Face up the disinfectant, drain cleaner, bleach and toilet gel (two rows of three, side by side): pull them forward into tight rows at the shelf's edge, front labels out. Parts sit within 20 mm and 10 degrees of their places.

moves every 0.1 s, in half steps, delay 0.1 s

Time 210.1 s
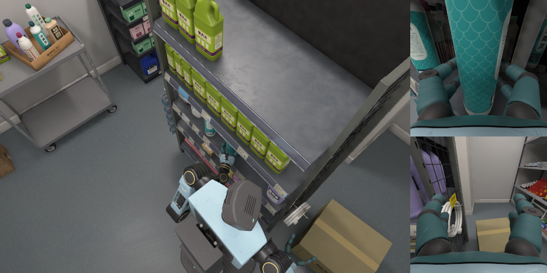C562 R606885301577500563563500423112t519433631i519567630m481567630r481433631e580831215 L526887445527500596596500473056t518536630i519464631m481464631r481536631e455865343

L462496543500454500500e576522494
L467498537498458500500e562518505
L472496530498464500500e542518518
L478496523500472498500
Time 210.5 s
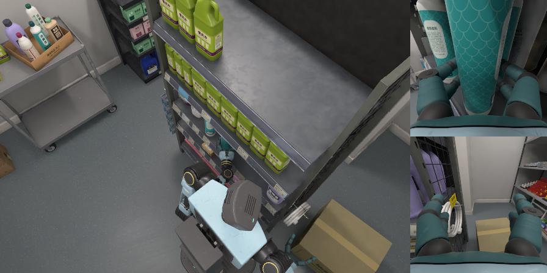C562 R606885301577500563563500423112t519433631i519567630m481567630r481433631e580831215 L519887452502500600600501498056t518536630i519464631m481464631r481536631e466869342

L483496518500478498500
L488500513
L493508507500492500500t500479496i500532491m500533490r500469491
L496510503t500490499i500515498m500516498r500486498
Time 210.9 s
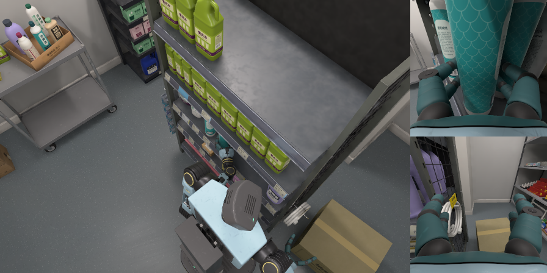C562 R606885301577500563563500423112t519433631i519567630m481567630r481433631e580831215 L517887455491500600600500509056t518536630i519464631m481464631r481536631e471871345

Lt500501500i500499500m500499500r500501500
Lt500502500i500497500m500497500r500503500
Lt500504500i500496500m500496500r500504500
Lt500511500i500489500m500489500r500511500
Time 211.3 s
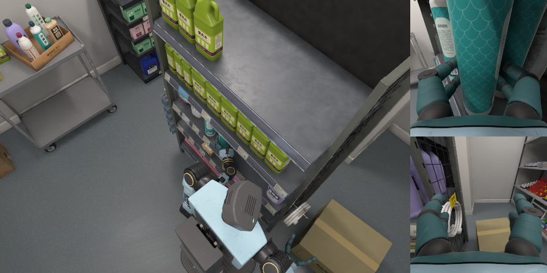C562 R606885301577500563563500423112t519433631i519567630m481567630r481433631e580831215 L517888455490500599599500510061t518539630i519461631m481461631r481539631e471871346

Lt500512500i500490500
Lt500507501i500493500m500493500r500507500
hold
hold
Lt500499500
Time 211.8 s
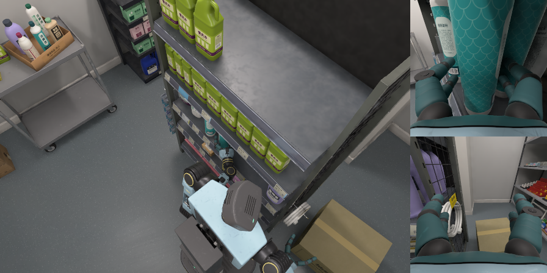C562 R606885301577500563563500423112t519433631i519567630m481567630r481433631e580831215 L516888455490500599599500510080t518548631i519452631m481452631r481548631e471871345

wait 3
L499500486500504500500
L502500469500508500500
L507500445500514500500
L516498431500520500500t500497500i500503500m500503500r500497500
L536500425500528500500t500494500i500509500m500509500r500490500
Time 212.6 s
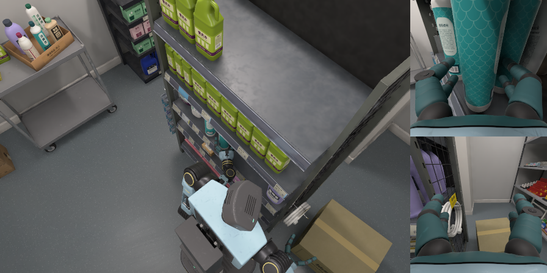C562 R606885301577500563563500423112t519433631i519567630m481567630r481433631e580831215 L517888451493500600600500507080t518548631i519452631m481452631r481548631e469870343

L559500431500536500500t500496500i500504500m500504500r500495500
L580500453500542500500t500499500i500501500m500501500r500498500
L595500476500546500500t500492500i500510500m500510500r500489500
L602500499500548500500t500497500i500502500m500502500r500499500
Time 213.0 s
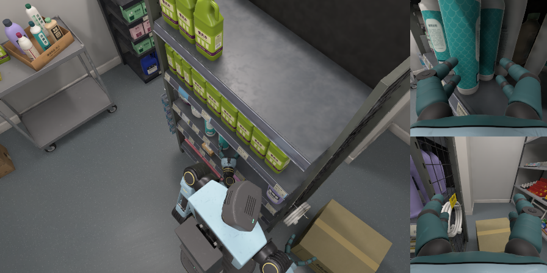C562 R606885301577500563563500423112t519433631i519567630m481567630r481433631e580831215 L525888440511500599599500489070t518544631i519457631m481457631r481542631e462866339

L605500513500548500500t500493499i500510499m500510499r500489499
L603500524500546500500t500502500i500497500m500497500r500504500
L601498526500546500500e509522572
L591500526500542500500m500495500
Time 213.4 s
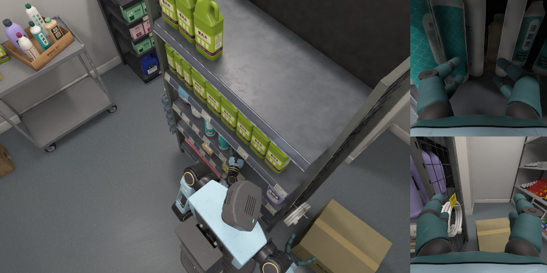C562 R606885301577500563563500423112t519433631i519567630m481567630r481433631e580831215 L542888440535500594594500465058t518538631i519463631m481464631r481535631e462869347

L581500524500538500500
L563500520500530500500
L548500517500524500500
L531498510
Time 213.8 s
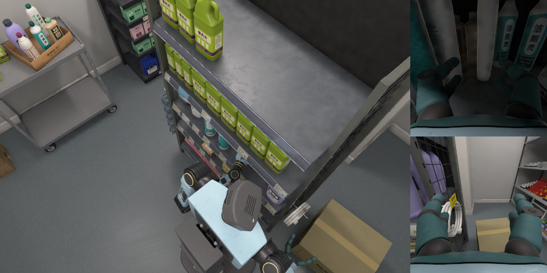C562 R606885301577500563563500423112t519433631i519567630m481567630r481433631e580831215 L556888444553500585585500447066t518541631i519459632m481459631r481541631e464872357

hold
hold
hold
hold
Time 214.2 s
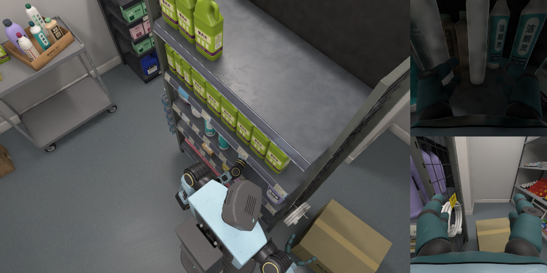C562 R606885301577500563563500423112t519433631i519567630m481567630r481433631e580831215 L560888445558500581581500442066t518541631i519459632m481459631r481541631e465873360

L507500513
L515500525
L529500543
L538500555
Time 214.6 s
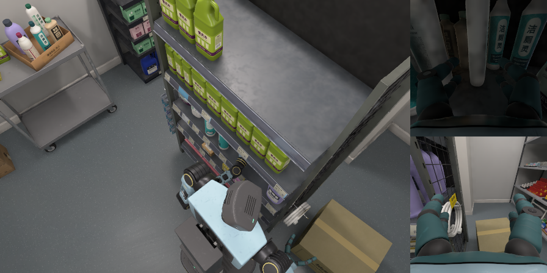C562 R606885301577500563563500423112t519433631i519567630m481567630r481433631e580831215 L562888447558500581581500442066t518541631i519459632m481459631r481541631e466873361

L547500568
L550500573
L549500568
L541500559
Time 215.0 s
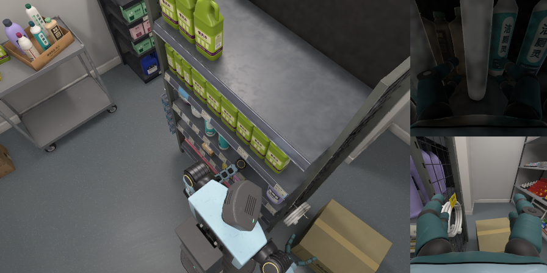C562 R606885301577500563563500423112t519433631i519567630m481567630r481433631e580831215 L570888457558500581581500442066t518541631i519459632m481459631r481541631e475875368

L532500546
L524500536
L515498523
hold
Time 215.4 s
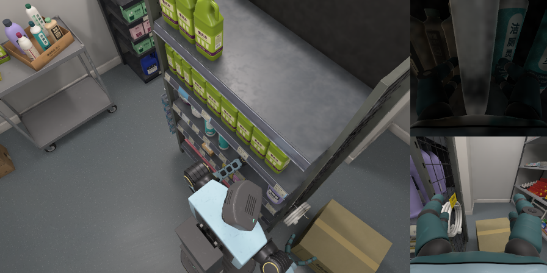C562 R606885301577500563563500423112t519433631i519567630m481567630r481433631e580831215 L575888465558500581581500442066t518541631i519459632m481459631r481541631e482875375

hold
L498500500t500494500i500505500m500506500r500494500
Lt500488500i500511500m500512500r500488500
Lt500488500m500512500
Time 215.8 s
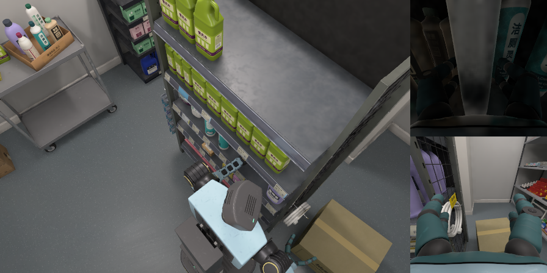C562 R606885301577500563563500423112t519433631i519567630m481567630r481433631e580831215 L576888466559500581581500441061t518538631i519461632m481461631r481539631e484874376

Lt500488500i500512500m500512500r500488500
Lt500499500i500505500m500504500r500496500
Lt500494498i500510497m500511497r500490497
Lt500485495i500523492m500525492r500477492
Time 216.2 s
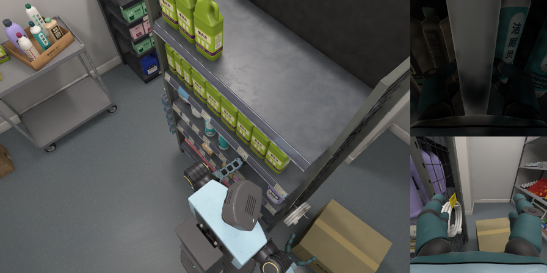C562 R606885301577500563563500423112t519433631i519567630m481567630r481433631e580831215 L576888466559500581581500441044t518530631i519470632m481469632r481530632e483874376

Lt500476491i500535485m500536485r500465485
Lt500477492i500533487
L498494498
L498490498t500479493i500533487
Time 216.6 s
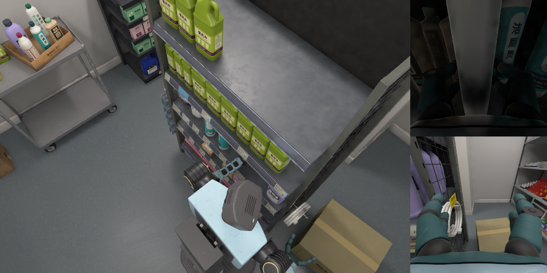C562 R606885301577500563563500423112t519433631i519567630m481567630r481433631e580831215 L576888466559500581581500441039t518527630i519472631m481471631r481528631e484874376

L498488498
hold
hold
hold
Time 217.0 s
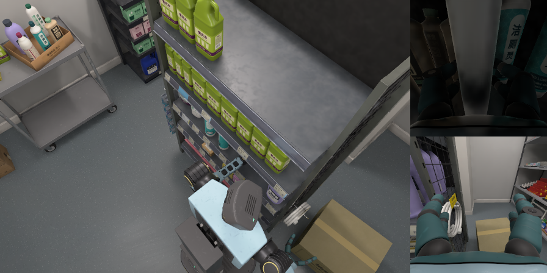C562 R606885301577500563563500423112t519433631i519567630m481567630r481433631e580831215 L576887466559500581581500441039t518527630i519472631m481471631r481528631e484875375

hold
hold
L494496483500502500500
L488498464
L481498437500504500500
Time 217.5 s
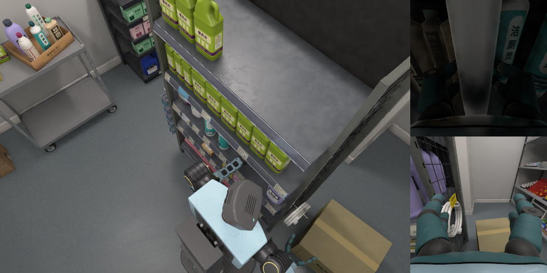C562 R606885301577500563563500423112t519433631i519567630m481567630r481433631e580831215 L576887465559500581581500441039t518527630i519472631m481471631r481528631e484875374

L474496413500504500500
L469494390500506500500
L464494377500506500500e425490436
L463496371500508500500e418484441
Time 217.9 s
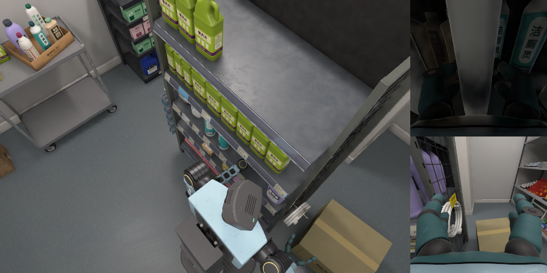C562 R606885301577500563563500423112t519433631i519567630m481567630r481433631e580831215 L572887451561501579579500439039t518527630i519472631m481471631r481528631e478875365

L464496375e420480451
L467498390500506498500e432480459
L472498406502506498500e444480467
L479498427e456484476
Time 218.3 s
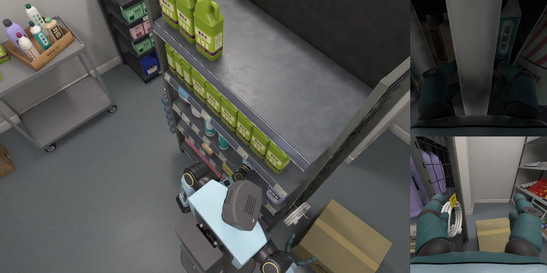C562 R606885301577500563563500423112t519433631i519567630m481567630r481433631e580831215 L566886432564501577577500436039t518527630i519472631m481471631r481528631e465872356

L484498444
L489502468
L494510483500502500500t500484495i500525491m500527491r500474491
L497510495t500494499i500509498m500509498r500491498
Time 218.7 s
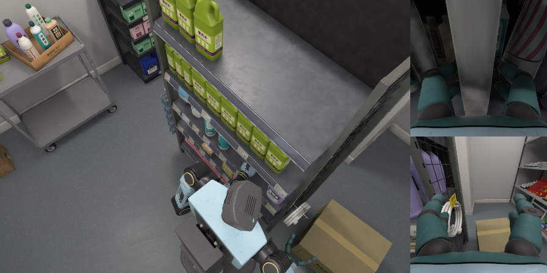C562 R606885301577500563563500423112t519433631i519567630m481567630r481433631e580831215 L564887423565500576576500435039t518527630i519472631m481471631r481528631e460870353

Lt500501500i500499500m500499500r500501500
Lt500503500i500497500m500497500r500503500
Lt500505500i500495500m500495500r500505500
Lt500511500i500489500m500489500r500511500
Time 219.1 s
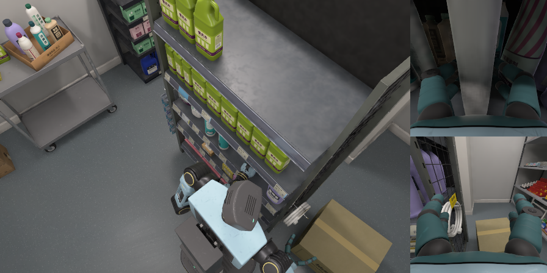C562 R606885301577500563563500423112t519433631i519567630m481567630r481433631e580831215 L564888423565500576576500435045t518530630i519469631m481468631r481530631e459870353

hold
Li500494500m500494500r500507500
hold
Lt500500501
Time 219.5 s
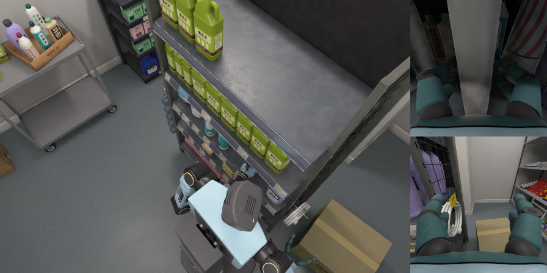C562 R606885301577500563563500423112t519433631i519567630m481567630r481433631e580831215 L564888423565500576576500435064t518540631i519460631m481460631r481540631e459870353

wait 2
L488500490500502500500
L473500479500506500500
L452500465500510500500
L433500461500514498500t500503500i500497500m500497500r500503500
L414500479500518498500
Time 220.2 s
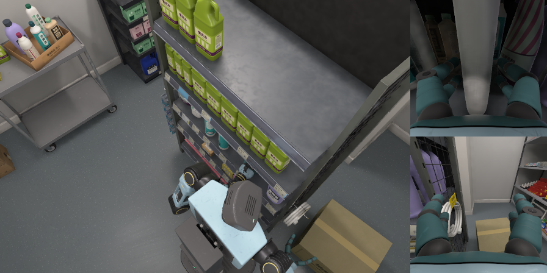C562 R606885301577500563563500423112t519433631i519567630m481567630r481433631e580831215 L561888420567501574574500433063t518540631i519460631m481460631r481540631e454868354

L406500507500522498500t500506500i500494500m500495500r500506500
L412500551502524500500m500496500
L430500588502524500500t500505500i500494500m500495500r500506500
L468500613502522500500t500504500m500495500
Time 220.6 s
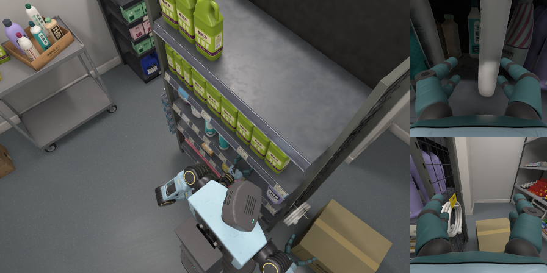C562 R606885301577500563563500423112t519433631i519567630m481567630r481433631e580831215 L547888419575500566566500425073t518545631i519455631m481456631r481545631e438859363

L507498623500520500500
L547498619500516500500m500498500
L574498609500512500500
L595498595500510500500
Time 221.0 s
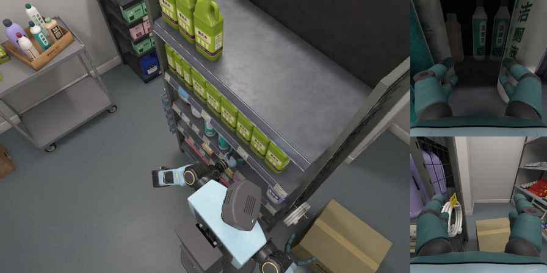C562 R605885301577500563563500423112t519433631i519567630m481567630r481433631e580831215 L546888436583500556556500417081t518549631i519452631m481451631r481548631e436854383

L606498580500508502500
L614498568498508502500
L616498560498506502500
L607498553498506500500
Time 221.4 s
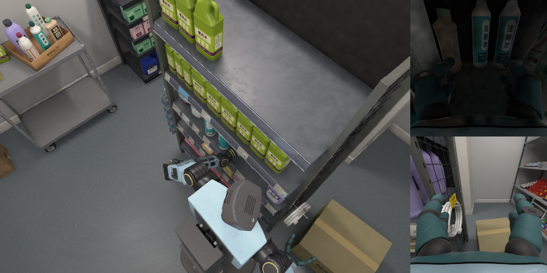C562 R606885301577500563563500423112t519433631i519567630m481567630r481433631e580831215 L562888451585499552552500415081t518549631i519452631m481451631r481548631e449860394

L594498548
L572498542498504502500
L554498534498504502500
L533500520
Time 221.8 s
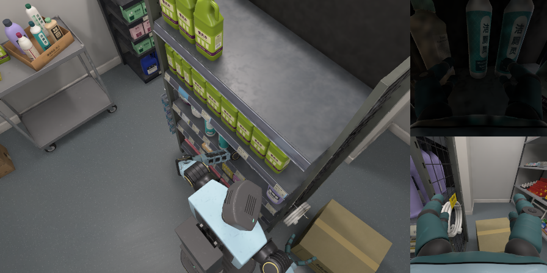C562 R606885301577500563563500423112t519433631i519567630m481567630r481433631e580831215 L577888459587499550550500413081t518549631i519452631m481451631r481548631e464863402

hold
hold
L502498500
hold
